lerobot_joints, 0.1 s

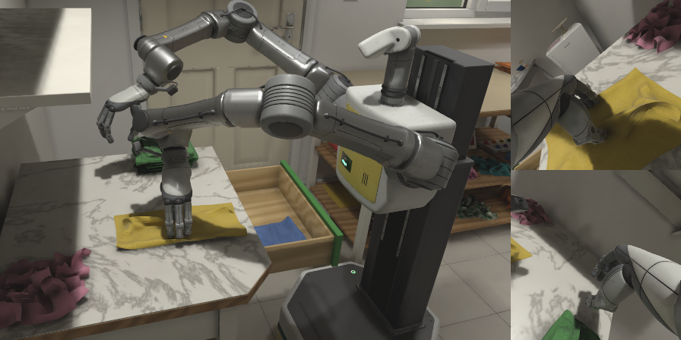R joints 117 64 -114 83 -82 37 -146, 750 -213 928, 17 3 -98, 97 18 17, 39, tips 14 23 134, 25 79 135, 7 78 135, -11 79 132. L joints 116 25 -118 65 -72 95 -45, 659 73 818, 0 2 -100, -7 -100 -2, 56, tips 13 -15 134, 25 -87 135, 6 -87 136, -12 -88 131. Torso joints 478. Base. Camera 779 946 1457, -30 -82 -49, -95 32 5
{"right_j1.pos": 116.9, "right_j2.pos": 64.3, "right_j3.pos": -114.2, "right_j4.pos": 83.2, "right_j5.pos": -82.1, "right_j6.pos": 36.8, "right_j7.pos": -145.6, "right_grip.pos": 38, "right_thumb_x.pos": 14.0, "right_thumb_y.pos": 22.9, "right_thumb_z.pos": 134.3, "right_index_x.pos": 24.7, "right_index_y.pos": 78.7, "right_index_z.pos": 135.4, "right_middle_x.pos": 6.7, "right_middle_y.pos": 78.2, "right_middle_z.pos": 135.4, "right_ring_x.pos": -11.4, "right_ring_y.pos": 78.7, "right_ring_z.pos": 131.7, "left_j1.pos": 116.0, "left_j2.pos": 24.6, "left_j3.pos": -117.8, "left_j4.pos": 65.0, "left_j5.pos": -72.2, "left_j6.pos": 95.2, "left_j7.pos": -44.5, "left_grip.pos": 54, "left_thumb_x.pos": 12.7, "left_thumb_y.pos": -14.8, "left_thumb_z.pos": 134.0, "left_index_x.pos": 24.7, "left_index_y.pos": -87.3, "left_index_z.pos": 135.5, "left_middle_x.pos": 6.3, "left_middle_y.pos": -87.4, "left_middle_z.pos": 135.7, "left_ring_x.pos": -11.6, "left_ring_y.pos": -87.7, "left_ring_z.pos": 131.3, "t1.pos": 478.1, "forward.pos": 0.0, "left.pos": 0.0, "turn_left.pos": 0.0}

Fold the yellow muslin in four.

{"right_j1.pos": 116.8, "right_j2.pos": 64.2, "right_j3.pos": -114.1, "right_j4.pos": 83.0, "right_j5.pos": -81.9, "right_j6.pos": 36.8, "right_j7.pos": -145.9, "right_grip.pos": 38, "right_thumb_x.pos": 14.1, "right_thumb_y.pos": 22.6, "right_thumb_z.pos": 134.4, "right_index_x.pos": 24.7, "right_index_y.pos": 78.7, "right_index_z.pos": 135.4, "right_middle_x.pos": 6.6, "right_middle_y.pos": 77.6, "right_middle_z.pos": 135.4, "right_ring_x.pos": -11.3, "right_ring_y.pos": 78.1, "right_ring_z.pos": 131.6, "left_j1.pos": 115.8, "left_j2.pos": 24.5, "left_j3.pos": -117.8, "left_j4.pos": 64.9, "left_j5.pos": -72.4, "left_j6.pos": 95.0, "left_j7.pos": -44.5, "left_grip.pos": 55, "left_thumb_x.pos": 12.7, "left_thumb_y.pos": -15.4, "left_thumb_z.pos": 134.2, "left_index_x.pos": 24.6, "left_index_y.pos": -87.4, "left_index_z.pos": 135.4, "left_middle_x.pos": 6.2, "left_middle_y.pos": -87.1, "left_middle_z.pos": 135.6, "left_ring_x.pos": -11.5, "left_ring_y.pos": -87.9, "left_ring_z.pos": 131.3, "t1.pos": 478.1, "forward.pos": 0.0, "left.pos": 0.0, "turn_left.pos": 0.0}
